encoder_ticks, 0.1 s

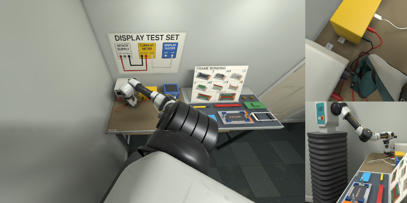R joints 14 41 75 -150 84 -32, 466 -454 25, 64 8 -76, -68 -41 -61, 1, tips 19 36 106, 18 57 108, 6 46 62, -10 43 56, -22 42 51. Torso joints 455. Base. Head -62 51. Camera 27 -73 700, 30 -56 -77, -88 -47 0
2206,2513,2898,341,3008,1685,1,19,36,106,18,57,108,6,46,62,-10,43,56,-22,42,51,455,0,0,2048,1344,2623

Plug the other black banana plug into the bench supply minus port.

2212,2514,2888,337,3003,1679,0,20,42,103,20,51,104,6,46,62,-10,43,56,-22,42,50,455,0,0,2048,1344,2623
